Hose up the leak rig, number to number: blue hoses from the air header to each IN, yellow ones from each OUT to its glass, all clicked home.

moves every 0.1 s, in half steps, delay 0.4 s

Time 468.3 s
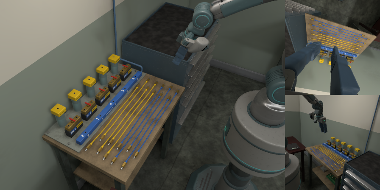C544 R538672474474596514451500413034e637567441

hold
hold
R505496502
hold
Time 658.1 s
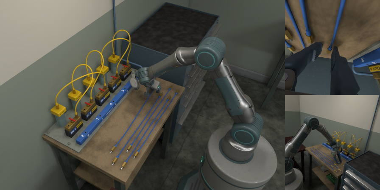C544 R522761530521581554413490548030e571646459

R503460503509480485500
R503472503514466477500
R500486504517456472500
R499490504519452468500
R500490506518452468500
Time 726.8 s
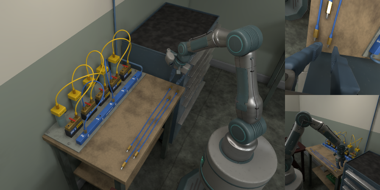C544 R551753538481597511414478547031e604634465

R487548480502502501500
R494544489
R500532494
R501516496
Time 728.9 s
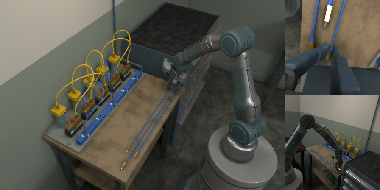C544 R547765533481598511415478547013e598637469

R500486496
hold
hold
R484476503508484497500
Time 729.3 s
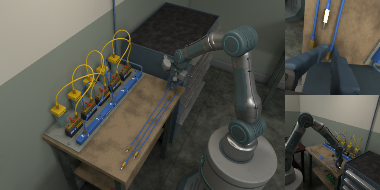C544 R547759532481598511415478547013e601635465

R466454506515468489500
R461446507522452481500
R466454508525442475500
R471458509529436471500
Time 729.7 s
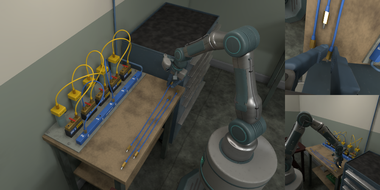C544 R547758532481598511415478547013e601634464

R471462508528436468500
R471464504527438467500
R471468501527438464500
R471470502528440464500
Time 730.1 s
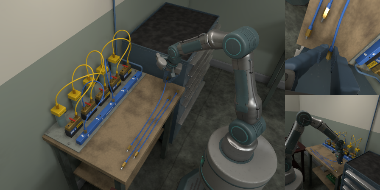C544 R540749534488597520402485515013e599634460

R472472500528440462500
R470474500526442459500
R468476497526444457500
R468478496528444457500
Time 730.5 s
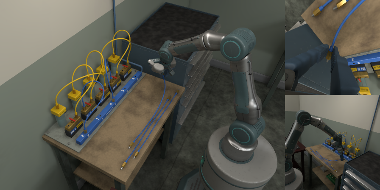C544 R534742536499593536406511469013e595634457

R469480494528444457500
R469482492526446455500
R469484491527448454500
R467486491528448452500
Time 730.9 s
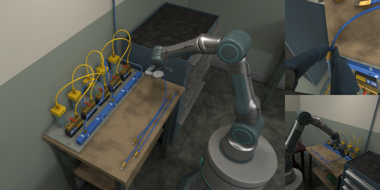C544 R527737536506584554434544439013e590634453

R467488490528448452500
R465490490529450452500
R466492487530450451500
R464494488531450452500
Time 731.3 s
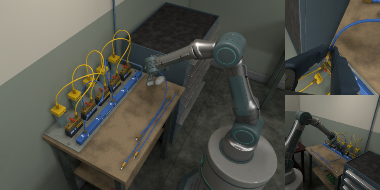C544 R520733535506570571479571432013e586635450

R461492491532452452500
R460492493534452451500
R457494496536454450500
R455494502538454453500
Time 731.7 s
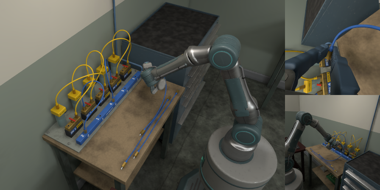C544 R513732533499553585530581450013e581637448

R451494508540454453500
R450494517542456454500
R449496524543458455500
R449496534547458456500
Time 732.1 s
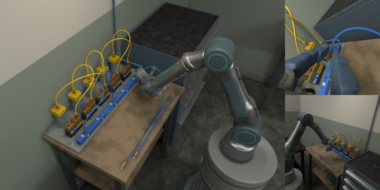C544 R504731532483535592569571486013e576640448

R447496542549460457500
R444498558546466464500
R443498571540472473500
R451500568524484485500
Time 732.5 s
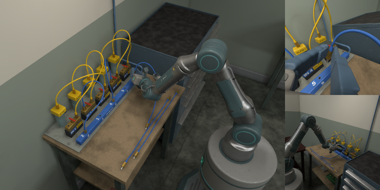C544 R493730535463517591587541528013e571644452

R462498554
R478496534
R491496516
R498496506500500500500
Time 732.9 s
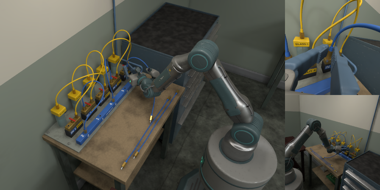C544 R481731546444502583583504556013e566652464

hold
hold
R503496500
hold
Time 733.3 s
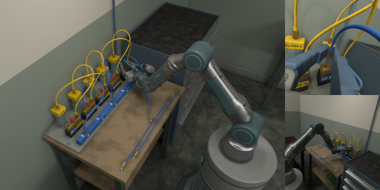C544 R475731554442500581581500558013e563657468

hold
hold
R501510498
R501524498503498500500
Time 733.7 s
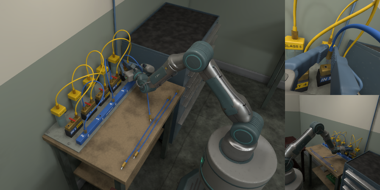C544 R475731554442500581581500558013e563657469

R501528498
R503522500501500498500
R501516498
R501516498
R501512498498500499500
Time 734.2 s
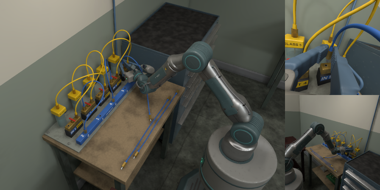C544 R475733554441500581581499559013e562659470

hold
hold
hold
R501512498
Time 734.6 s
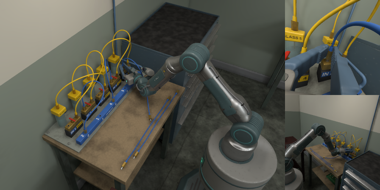C544 R475737554441499581581498559013e560661471

R501520498497500498500
R501526498495500496500
R501534498
R501540498495500494500
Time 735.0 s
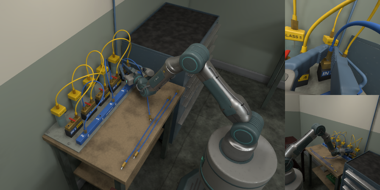C544 R475738555441500581581499559013e560662471

R501540498
R501542498
hold
hold
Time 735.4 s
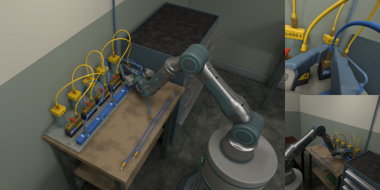C544 R475740555441500581581499559013e559663472

R501538498
R501526498496500495500
R502512497500500497500
R502500497501500498500
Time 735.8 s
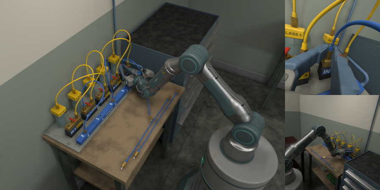C544 R475740555441500581581500559013e559664472

R502492497
R502490497503500500500
hold
hold
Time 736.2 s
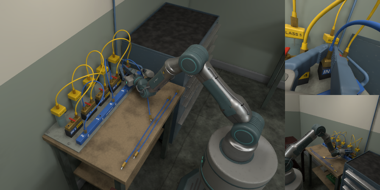C544 R475740555441500581581500559013e559663472

hold
hold
hold
hold
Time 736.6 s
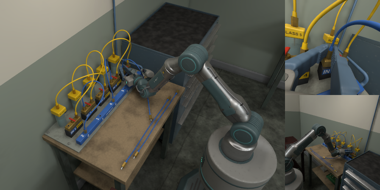C544 R475740555441500581581499559013e559663471

R502490497502500501517
hold
hold
hold
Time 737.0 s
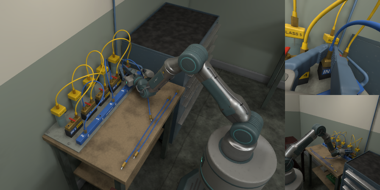C544 R475740555441500581581499559013e559662471

R508504489
R528500461
R553490430500502497500
R571480406499506492500
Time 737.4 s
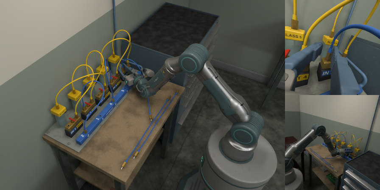C544 R475738554441498581581499559030e560662471

R579472394496514485500
R582468389496526478500
R580466388493532474500
R576464387487536474500
